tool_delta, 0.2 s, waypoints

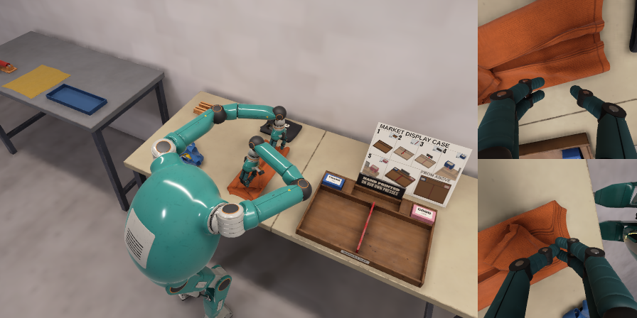R 26 1302 1132, -18 97 -16, -74 -24 -63, 0, tips 0 -4 145, 12 5 146, -12 5 146. L 194 1287 1351, 4 100 -5, 76 0 64, 39, tips 0 29 145, 12 -28 147, -12 -28 147. Base. Camera 2176, -1 71 71, 100 1 0

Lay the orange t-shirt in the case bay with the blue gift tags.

R500500500500500500500t500502499i500498499m500498499 L500500500500500500501t500500500i500500500m500500500 B499470550
